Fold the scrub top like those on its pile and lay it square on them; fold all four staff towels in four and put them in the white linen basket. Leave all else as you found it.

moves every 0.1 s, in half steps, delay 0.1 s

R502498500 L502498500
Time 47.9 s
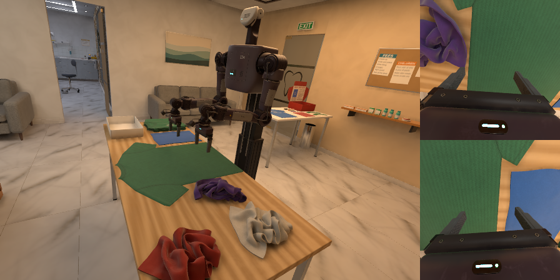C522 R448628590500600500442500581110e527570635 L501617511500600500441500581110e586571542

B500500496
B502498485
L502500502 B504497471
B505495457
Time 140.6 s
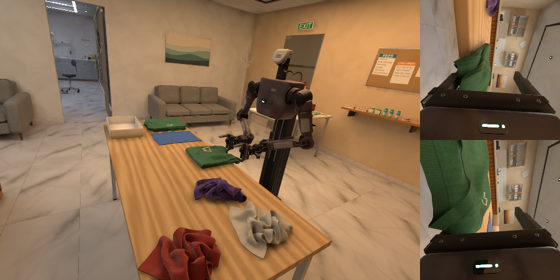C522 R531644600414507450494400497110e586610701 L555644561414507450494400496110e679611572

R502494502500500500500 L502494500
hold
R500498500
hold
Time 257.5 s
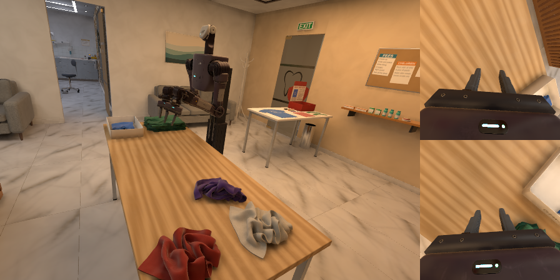C522 R418615632490594468404500528040e472586723 L439605568474595484404475509040e521587628

L422506509509474493500
L422506509509474493500
L422506509509474493500
L423506511508476495500
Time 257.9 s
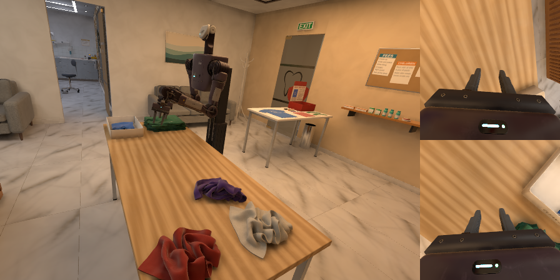C522 R418615632490594468404500528040e472586723 L421607569483598486403481487040e509585613

L423506511508476495500
L426506509510476495500
L454502506506484497500
L484498505
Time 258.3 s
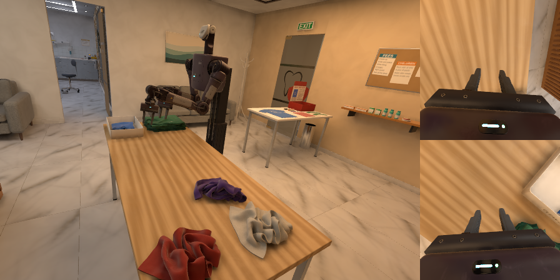C522 R417615632490594468404500528040e472586723 L404609570490599490406487468040e491579607

hold
hold
hold
hold
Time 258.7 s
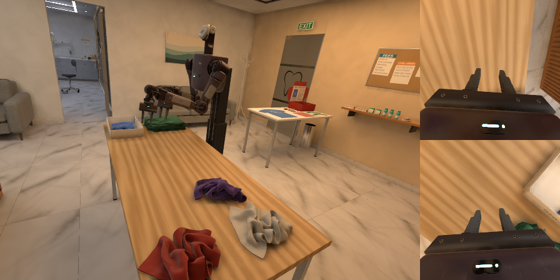C522 R418615632490594468404500528040e472586723 L404609571489599490406487468040e491579607

L500500500
L500500500
hold
hold
hold
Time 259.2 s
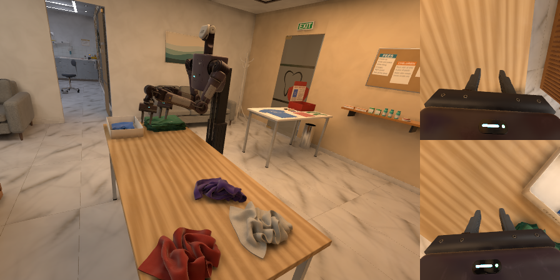C522 R418615632490594468404500528040e472586723 L404609570489599490406487468040e491579607

B499502500
B499507499
B498512498
R506498497500500500500 B496517497
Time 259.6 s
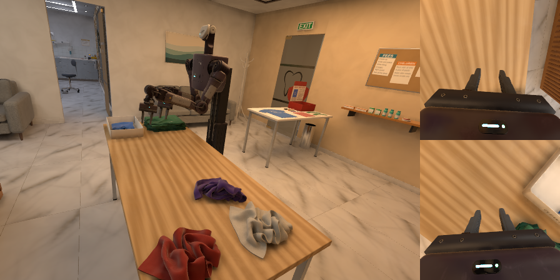C522 R418615632490594467404500528040e473586722 L405609570490599490406487468040e492579606

B495522496
B494527495
B493532495
R502500500 B492536494
